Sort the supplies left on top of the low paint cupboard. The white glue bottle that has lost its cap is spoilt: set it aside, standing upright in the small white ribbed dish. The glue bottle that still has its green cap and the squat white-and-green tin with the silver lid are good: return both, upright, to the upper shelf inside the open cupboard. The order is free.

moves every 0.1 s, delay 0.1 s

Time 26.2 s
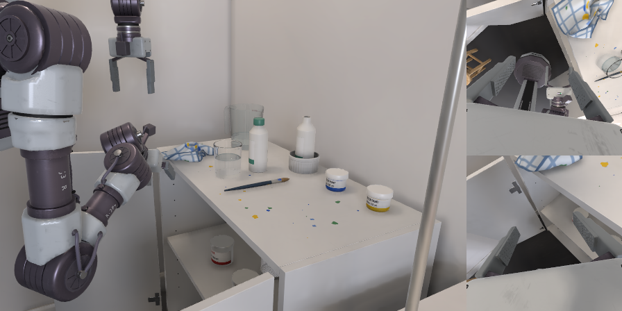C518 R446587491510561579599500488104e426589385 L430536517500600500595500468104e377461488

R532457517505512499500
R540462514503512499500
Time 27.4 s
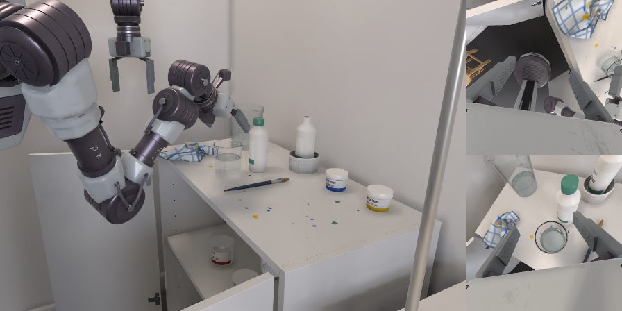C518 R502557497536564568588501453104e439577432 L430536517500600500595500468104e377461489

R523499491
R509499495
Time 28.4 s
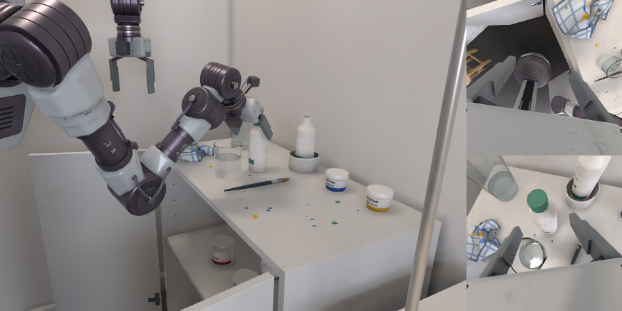C518 R517564500536570562586500449086e450575434 L430536517500600500595500468104e377461489

R510521519501500500460
R505511510501500499460
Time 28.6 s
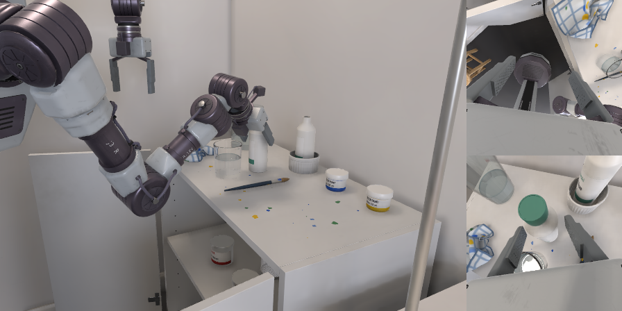C518 R521571506536570561586500449068e452575433 L430536517500600500595500468104e377461489

R501503503500500499460
R499500499500500500490
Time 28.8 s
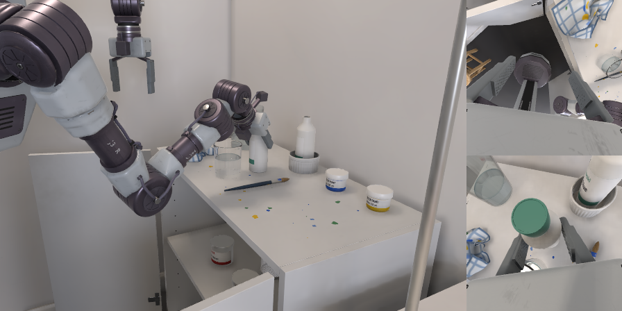C518 R523574509536570562586500449054e452575433 L430536517500600500595500468104e377461489

R499501499500500500490
R499500499500500500490
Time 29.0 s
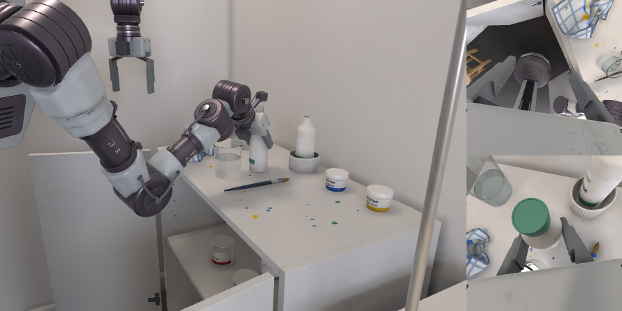C518 R523574509537570562586500449053e452575433 L430536517500600500595500468104e377461489

hold
hold
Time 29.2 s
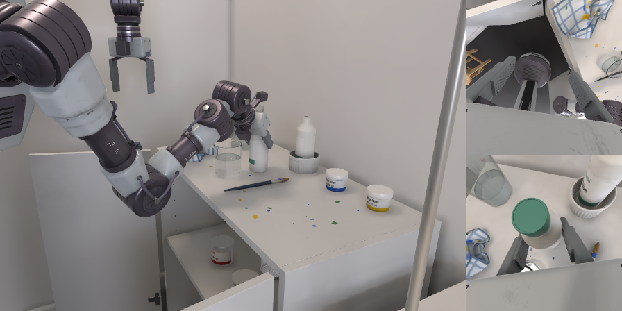C518 R523574509536570562586500449053e452575433 L430536517500600500595500468104e377461489

hold
hold
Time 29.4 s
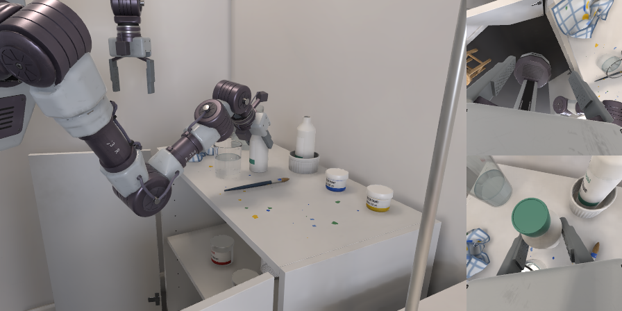C518 R523574509536570562586500449053e452575433 L430536517500600500595500468104e377461489

hold
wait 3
Re505497501
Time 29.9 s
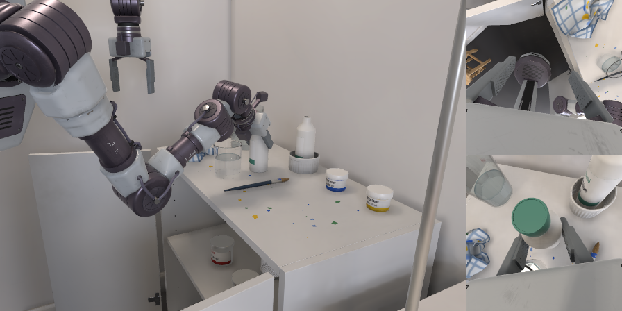C518 R523574509536570562586500449053e452575433 L430536517500600500595500468104e377461489

hold
R497492503e513495503
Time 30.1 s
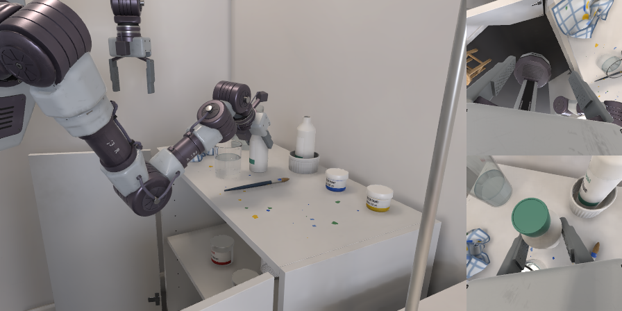C518 R523574509537570562586500449053e452574433 L430536517500600500595500468104e377461489

R493480508e508494507
R484470518500499500500e528489504
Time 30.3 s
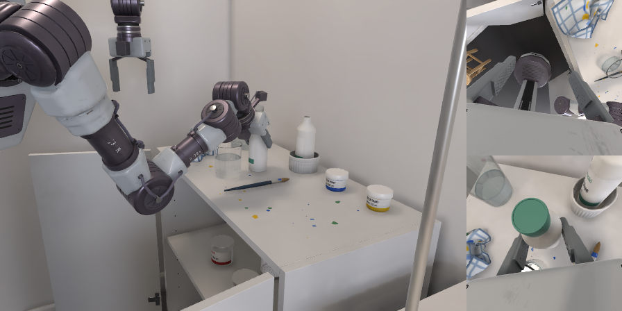C518 R522573509537570561586499449053e454574433 L430536517500600500595500468104e377461489

R470470529501497500500e530487505
R454474534500497499500e534486502
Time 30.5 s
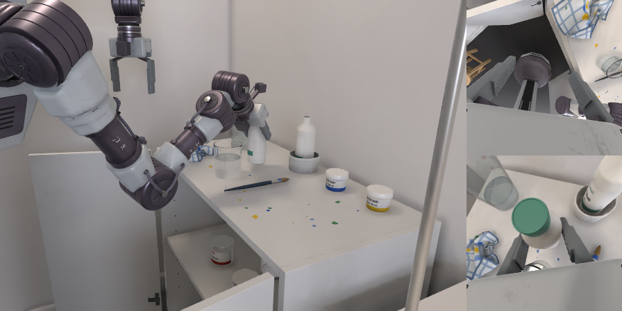C518 R521567513536570562586500450053e455572435 L430536517500600500595500468104e377461489

R438478534500495499500e528486503
R437482518500495499500e520491499
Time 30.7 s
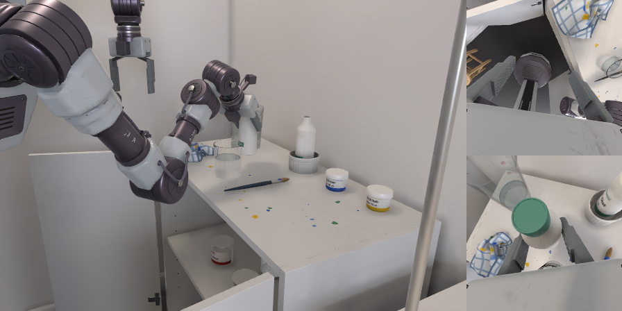C518 R511562520534570563588500452053e461570435 L430536517500600500595500468104e376461489

R444482499501494500500e514497495
R446484484501494501500e514501489
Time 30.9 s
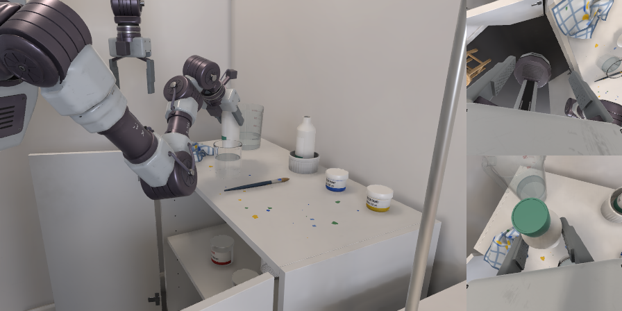C518 R499560523533570563589499455053e467568434 L430536517500600500595500468104e376460489

R446489474500493501500
R449496469500493501500
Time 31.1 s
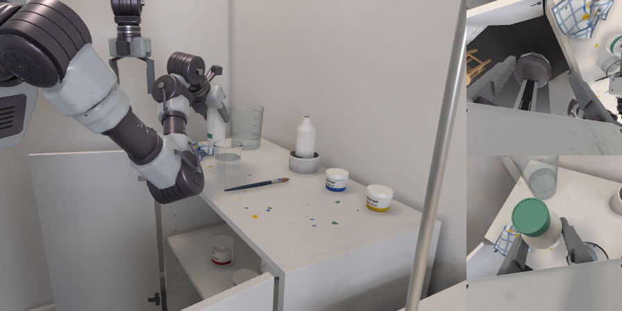C518 R488558519530570565591499459053e471568431 L430536517500600500595500468104e377460489

R451503467500493500500
R453511466500493500500
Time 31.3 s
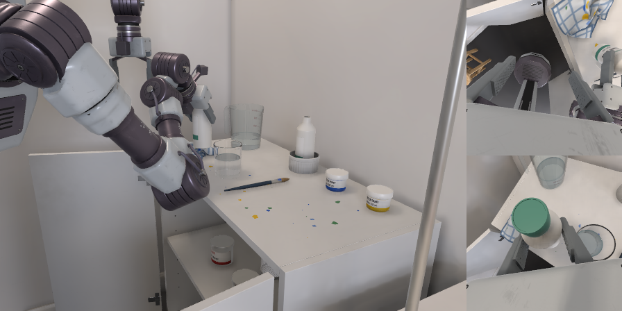C518 R478558513526570566593499463053e474569427 L430536517500600500595500468104e377461489

R456519465500493500500
R460526467501493501500
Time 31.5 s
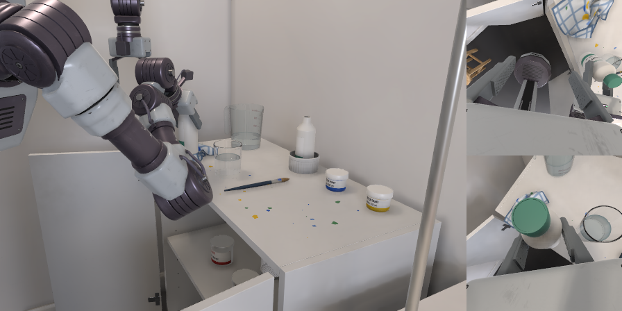C518 R469561506524570567595499468053e475571421 L430536517500600500595500468104e377461489

R464532469501493501500
R469538471500493501500
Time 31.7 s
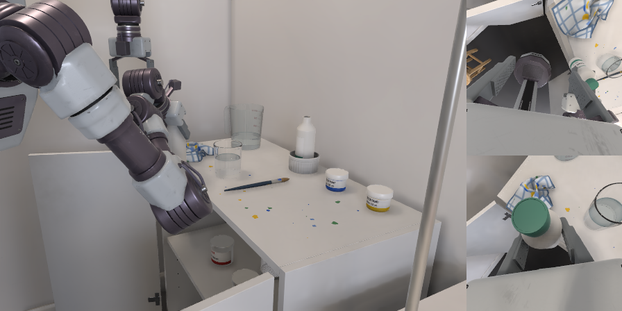C518 R461567500520570569596499473053e476574413 L430536517500600500595500468104e377461489

R475543473500494500500
R482548477e506503451
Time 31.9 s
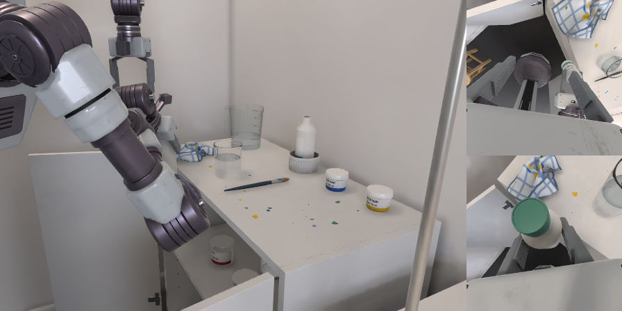C518 R456576494516570569597500477053e475577404 L430536517500600500595500468104e377461489

R490552481500498500500e513496455
R496549487e527485471
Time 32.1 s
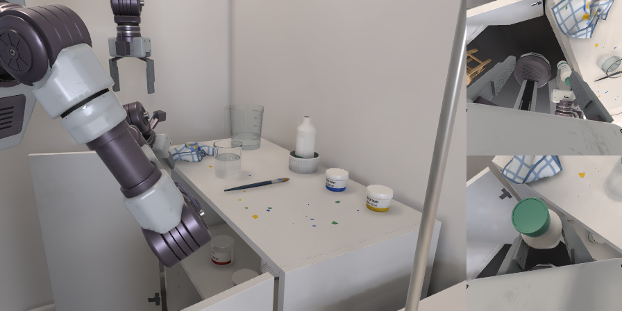C518 R453586490515570570598500479053e476578393 L430536517500600500595500468104e377461489

R501544490e528482487
R505540493500501500500e518488490
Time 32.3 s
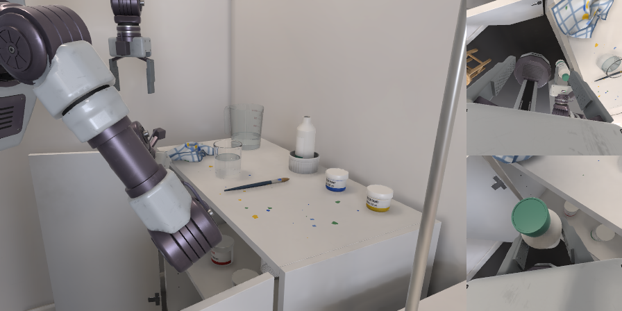C518 R453596488515570570598500480053e481575386 L430536517500600500595500468104e377461489

R508544494500502500500e504497487
R515548496501503500500e500498487
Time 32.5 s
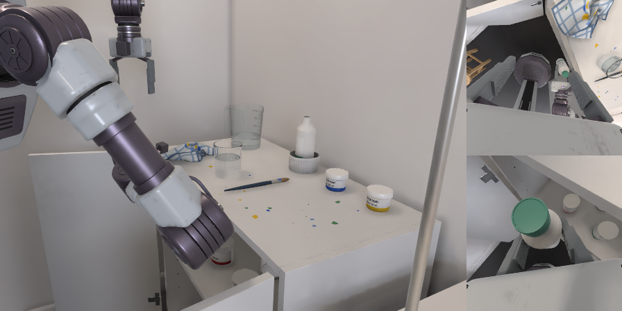C518 R454605487515570570598500479053e485572384 L430536517500600500595500468104e377461489

R521551498501504499500
R525549501500505500500
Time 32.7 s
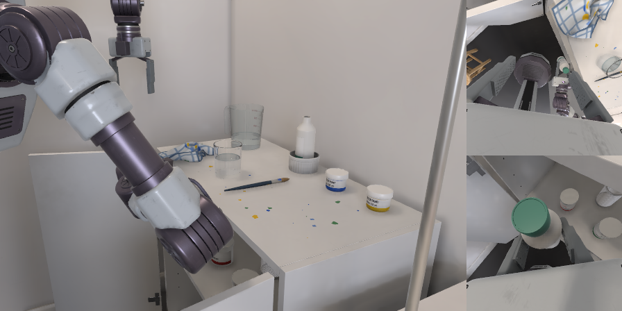C518 R458616486517570570597500477053e485572381 L430536517500600500595500468104e377461489

R530546503500506500500
R535543505500507500500
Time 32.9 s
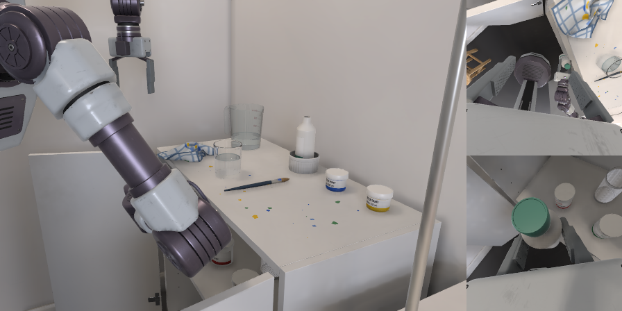C518 R463626486519570569596500473053e485572379 L430536517500600500595500468104e377461489

R541540507500508500500
R544536509500509500500
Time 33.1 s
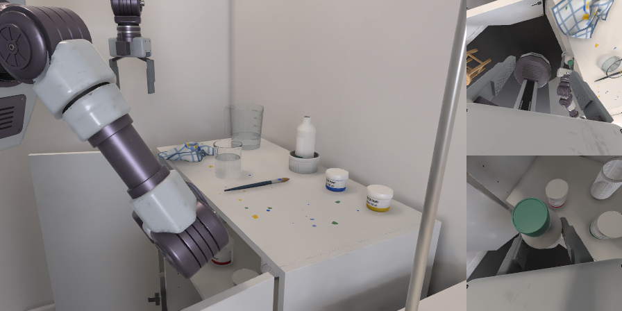C518 R471636487522570568595500469053e484573380 L430536517500600500595500468104e377461489

R546532510500509500500
R544530509500509499500
